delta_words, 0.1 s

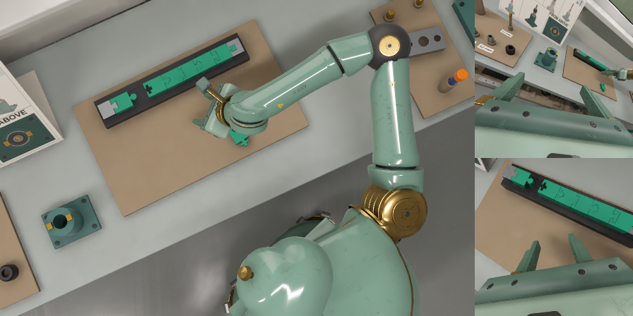R -92 1279 265, -49 85 21, 40 1 92, 56. L -318 1131 -217, -27 55 79, 83 -27 48, 110. Base. Camera 1363, -1 99 12, 100 1 0

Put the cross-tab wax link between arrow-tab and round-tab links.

R right 23 down 4 near 13 tipnear 1 cw 9 tipright 3 L right 0 B500500500
